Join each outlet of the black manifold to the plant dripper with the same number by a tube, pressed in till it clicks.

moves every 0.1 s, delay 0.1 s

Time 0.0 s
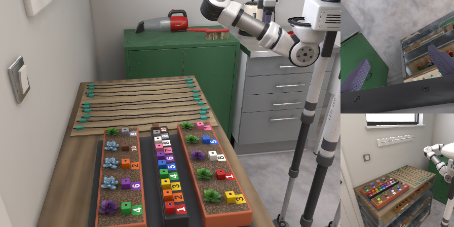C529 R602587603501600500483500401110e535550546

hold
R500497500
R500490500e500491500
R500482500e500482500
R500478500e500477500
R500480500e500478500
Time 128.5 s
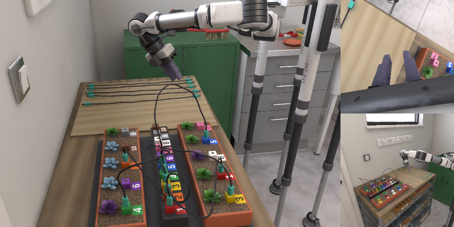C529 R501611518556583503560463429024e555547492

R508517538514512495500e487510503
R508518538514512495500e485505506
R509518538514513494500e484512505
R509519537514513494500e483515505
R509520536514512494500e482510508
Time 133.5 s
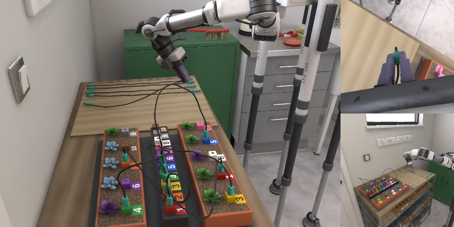C529 R509614519552585500566460437011e562539492

R489484461486488506500
R488485460486488506500
R488486459486488506500
R489487458487487506500
R489489458486488506500
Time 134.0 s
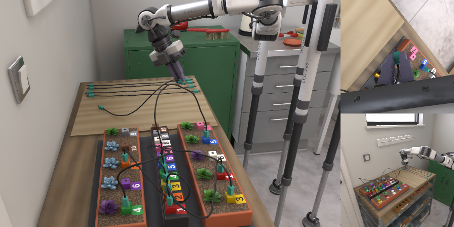C529 R502605495543590488584456467011e566535493

R488491457486488506500e498506498
R488494457486488506500e496510496
R488496457486488506500
R488497457486488506500
R488499457486488506500
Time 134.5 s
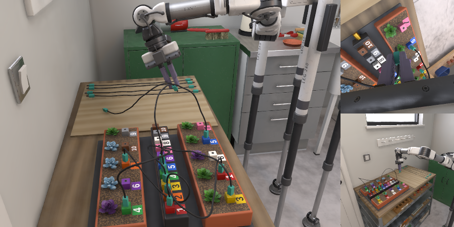C529 R496601475537590476592460495011e564537492

R488501457486488506500
R488503457486488506500
R488505457486488506500
R488508458486488506500
R489514461486488506500
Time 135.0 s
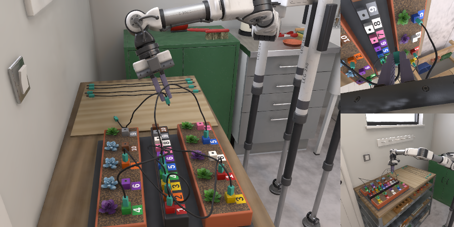C529 R489602450535585462593474528011e555543493

R490520464485488506500
R491527470485489506500
R493533477487489506500
R496536486489491505500
R497534492492493504500
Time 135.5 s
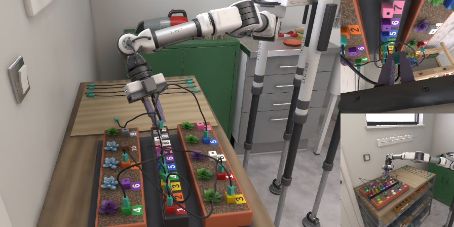C529 R485613435536579450586492550011e549552494

R498525496495496502500
R500515499
R500506501
R500502501500500501500
hold
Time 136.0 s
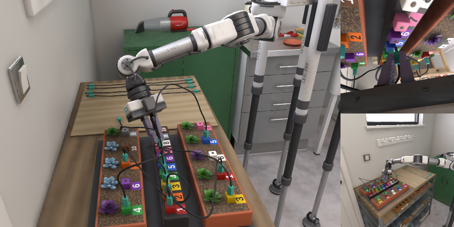C529 R484624432537576446583499556011e546558493

hold
R500503499
R501506499
R501509500
R501511500
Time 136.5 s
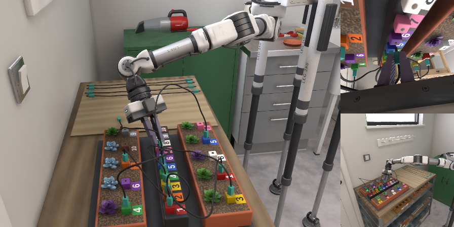C529 R485626432536576447583500556011e546559493

R500515499
R500518499501500501500
R500525499502501502500
R500530499504501502500
R499532499
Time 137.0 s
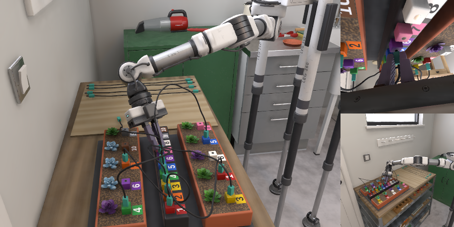C529 R485630432536576446583501556011e546562493

hold
R499523500
R500516500503500501500
R500507500502500500500
R500499500501501499500
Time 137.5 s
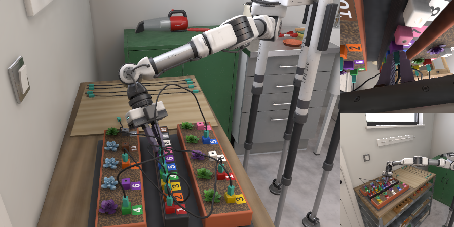C529 R485631432536576446583501556011e546562493

R500497500
hold
R499497500500500500500
hold
hold
R499497500500500500513
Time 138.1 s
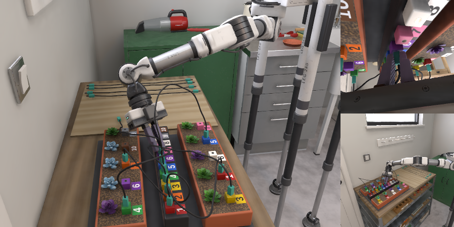C529 R485631432537576447583499556011e546561493

hold
hold
hold
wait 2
R500501501
R498497504
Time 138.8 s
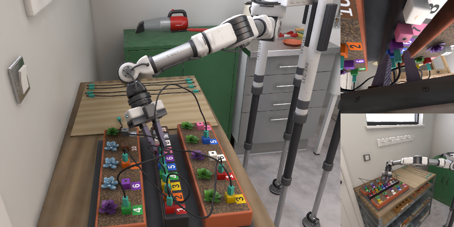C529 R485630432536576447583499556024e546561493

R496491507
R492481511502501501500
R490473514505501503500
R490466516510501506500
R490464517514502507500
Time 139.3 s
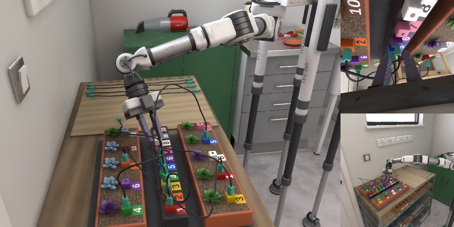C529 R482623437535579449583499555024e546557494

R488464520517503508500
R485467525518503509500
R482475532518503509500
R479482537518503509500
R476489541518503509500
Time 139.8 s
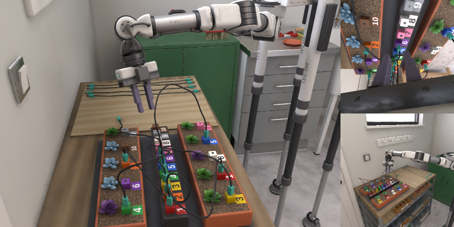C529 R473604451518595476587496550024e548549495

R475494542517503510500
R475499544517503510500
R475503544518503509500
R475508543518503509500
R476512541518503509500
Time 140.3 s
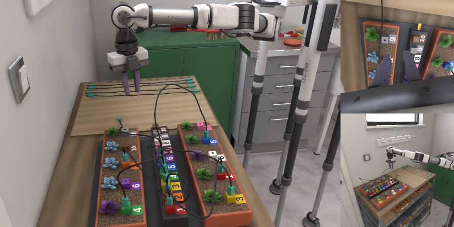C529 R461603474502600507590495543024e546553494

R478518538518503509500
R480524536518503509500
R482531531518503510500
R485535526518503510500
R488538522517503509500
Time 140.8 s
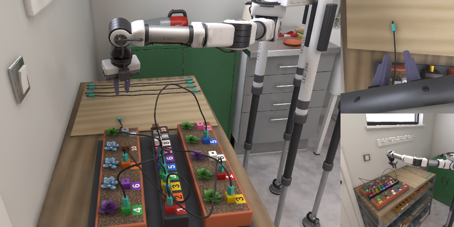C529 R450614493487591539593497537024e546569492

R490540519517503509500
R491539517515502508500
R493536514511502506500
R495526510507501504500
R498517505
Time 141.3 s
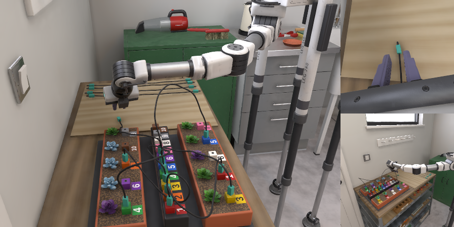C529 R446632502478577561594500533024e545585492

R500508502
R500503501500500500500
hold
hold
R499505503
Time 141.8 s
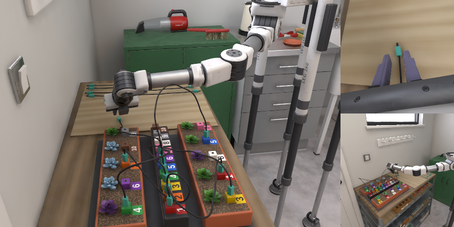C529 R445637503477574563594501533024e545588493

R497512507501500499500
R495520511
R495523513
R497518510
R498511506500499500500
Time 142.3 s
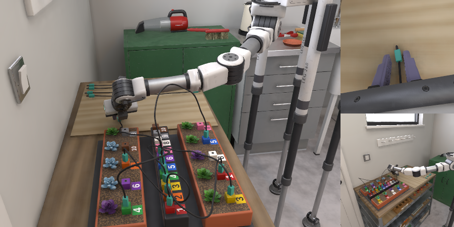C529 R443646508478574564594500533024e543593495

R499505503
hold
hold
R500500499500500500476
hold
R500500500
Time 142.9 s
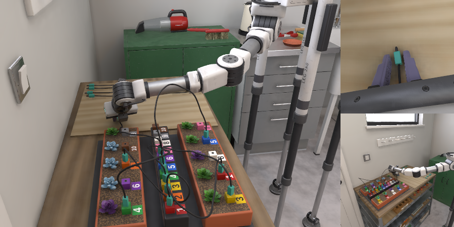C529 R443647509478574564594500534024e543594495

hold
hold
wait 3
R500493499498501499500
R501484497495502499500
R502471493490502499500
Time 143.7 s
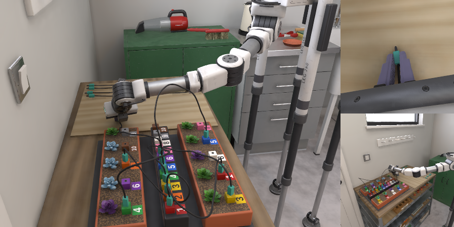C529 R443645509479575562594500533011e543591494

R503461488487503498500
R504454481485504498500
R505452477484505498500
R506453472483504498500
R507456468483504498500
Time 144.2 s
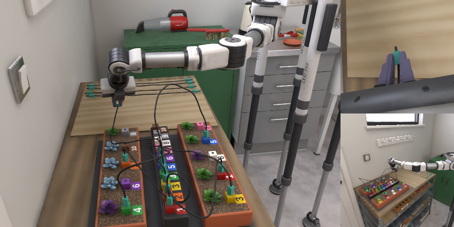C529 R445624500484589542596505526011e543572493

R509461462483504497500
R509466457483504497500
R510473452483505498500
R511479448483505498500
R512486444483504498500
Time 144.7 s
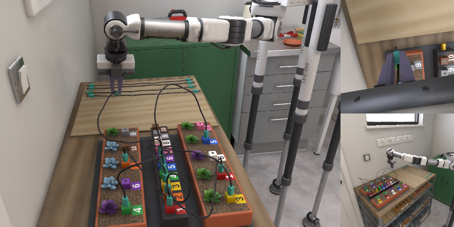C529 R449606477490598514598508516011e541558497

R511490443483504498500
R511494443482504497500
R511496443482504497500
R511499442482504498500
R511501441483504498500
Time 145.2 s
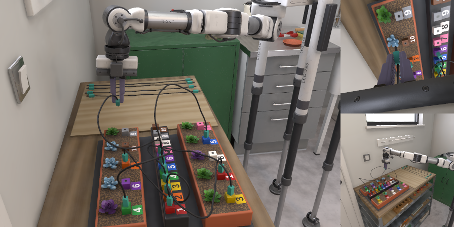C529 R455602450494599487599507507011e538556500

R511503441483504498500
R510506443482504498500
R509511446482504498500
R509516451483504498500e489521506
R507524457484504498500e504520494
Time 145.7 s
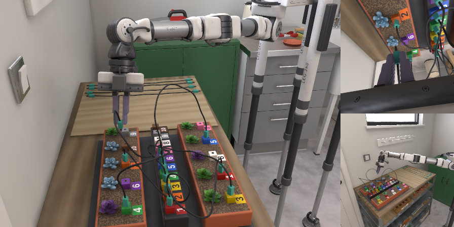C529 R461604418495589455600504497011e530564505

R505533463484504498500e519517481
R503539473486504499500e524512477
R501538484490503499500e519513485
R500530494495502500500e510511491
R499518498498501500500
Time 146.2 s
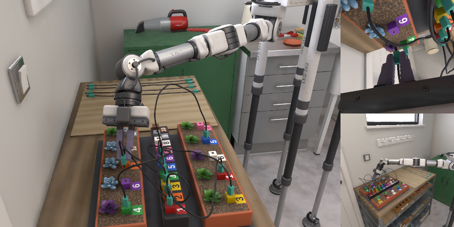C529 R463621404494577436600500490011e538571497

R500509500499500500500
hold
hold
hold
R500503500
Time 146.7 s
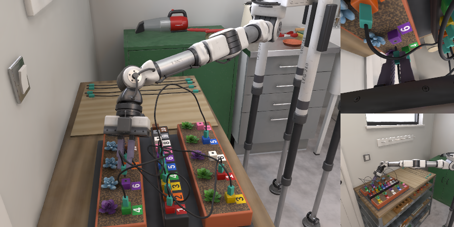C529 R463625403494576435599500490011e538572497

R501506500
R501509500
R500510499
R500514499501500500500
R500518500
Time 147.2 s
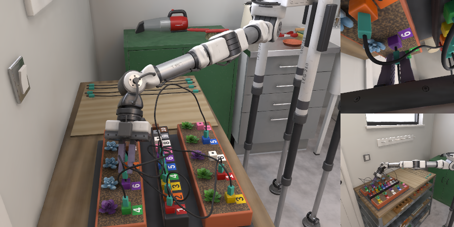C529 R463629403494576436599500490011e537574497

R500525500502500500500
R500531500503500500500
R499536500504501499500
R500537501505501499500e476530523
Re481526520
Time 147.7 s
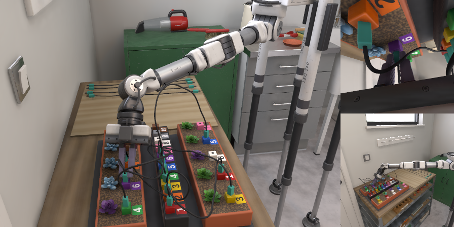C529 R463631403493576435600500490011e531581503

R500535501e497514504
R497509496501500499500e500500500
hold
hold
hold
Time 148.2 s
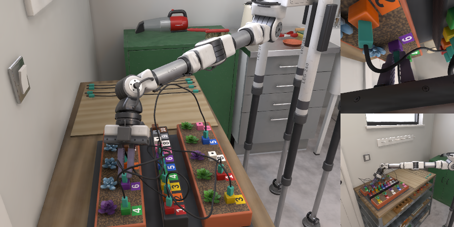C529 R463631402495576435600499491011e527582506

R499509497500501501500
R499508498
R499507499
R499507499500500501513
hold
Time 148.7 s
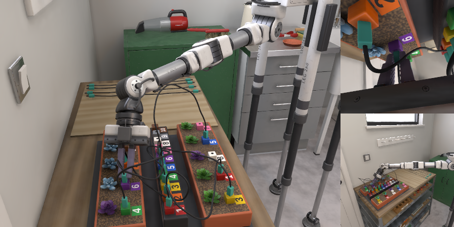C529 R463631402494576435600499491011e525583509

hold
hold
hold
R500502499
hold
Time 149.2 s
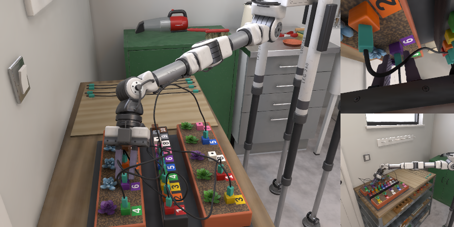C529 R462632402494576435600500490024e525584509

R500492499
R500478499
R500464499
R500459500
R500465501501501499500
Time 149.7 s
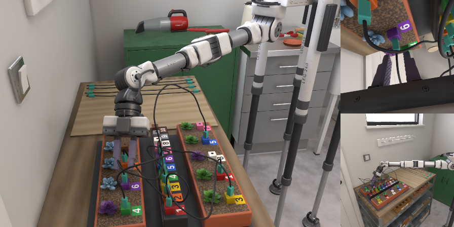C529 R462619402494576435600500490024e524578509

R500475502503503497500e520475480
R502478510505505495500e529469472
R505473519507506493500e532464475
R508476530509507491500
R509481538509508491500
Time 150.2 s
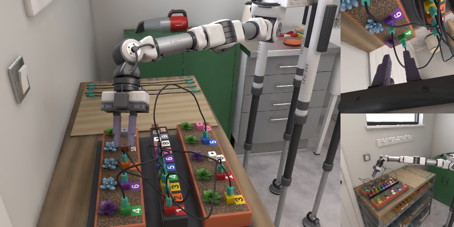C529 R464605410496582443598491481024e538561498

R512492544510509491500
R513496550510509491500
R514499555511509490500
R515501557511509489500
R515501557511510489500
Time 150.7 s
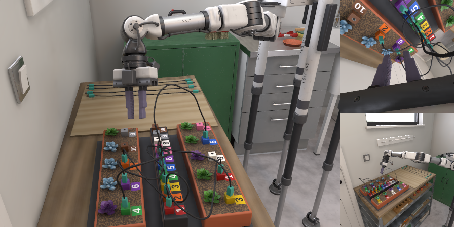C529 R472603436504591458591479463024e555548492

R515502557511510489500
R515502557512509489500e511495497
R514502557512509489500e509502496
R514503556511509490500e506501497
R515504556511509490500e504497500
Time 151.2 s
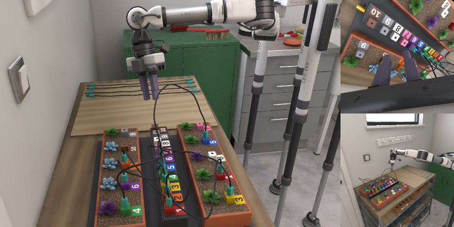C529 R479603462515595472579472446024e560544490

R515504557511509489500
R514506557512510489500
R514508556512510489500
R514509556511509490500
R514510556511509490500e490501503
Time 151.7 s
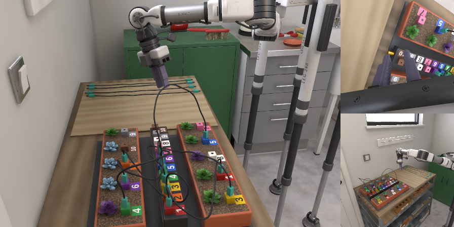C529 R488606491530594486562470428024e561543491

R514512556511509489500e488501504
R514513555511509489500e486507503
R514515554511509490500e485512502
R514516553512509490500e484515502
R514517553511510489500
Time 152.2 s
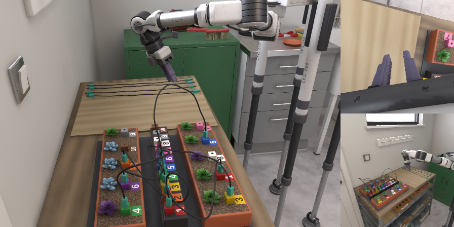C529 R498614522547588498542475412024e554547492

R514518552511510489500
R514519551511509490500e477515508
R514520550511509490500e475507513
R515520550510509490500e474510514
R515522549510509490500e473522513
